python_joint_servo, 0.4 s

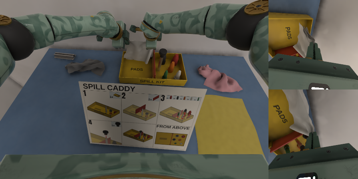R joints 96 6 -119 59 -130 64 -33, 677 -94 176, 59 -14 -80, 80 -5 60, 2. L joints 91 13 -109 59 90 -39 -33, 683 38 178, 56 -33 -76, 79 -6 61, 3. Torso joints 419. Base. Head 0 57. Camera 111 0 592, 54 0 -84, 0 -100 0
right.servo_j([1.680, 0.104, -2.084, 1.031, -2.262, 1.120, -0.573])
right.gripper.move(0.002)
left.servo_j([1.581, 0.220, -1.895, 1.026, 1.575, -0.685, -0.582])
left.gripper.move(0.003)
torso.move(0.419)
base.move(0.000, 0.000, 0.000)
head.move(-0.001, 0.998)

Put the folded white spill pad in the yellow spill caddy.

right.servo_j([1.653, 0.086, -2.089, 0.987, -2.277, 1.100, -0.561])
right.gripper.move(0.000)
left.servo_j([1.553, 0.205, -1.888, 0.984, 1.563, -0.654, -0.615])
left.gripper.move(0.000)
